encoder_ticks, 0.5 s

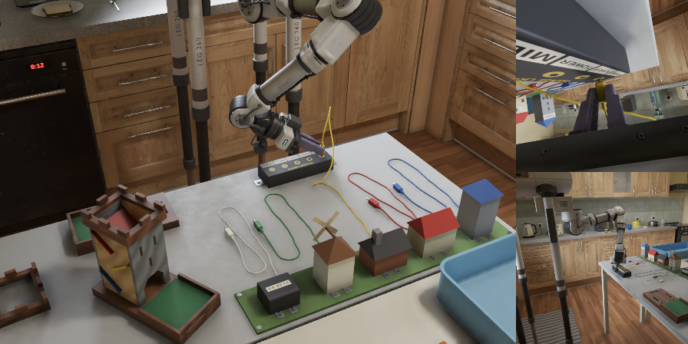R joints -19 104 135 134 105 108 -8, 552 28 61, 28 82 -51, -95 32 -1, 12. Torso joints 678. Base. Camera 1677 -571 843, -77 30 -56, 37 93 -2
1835,3234,3583,3570,3243,3271,1960,12,678,0,0,2048

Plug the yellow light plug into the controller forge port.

1833,3233,3583,3570,3245,3263,1963,0,677,0,0,2048
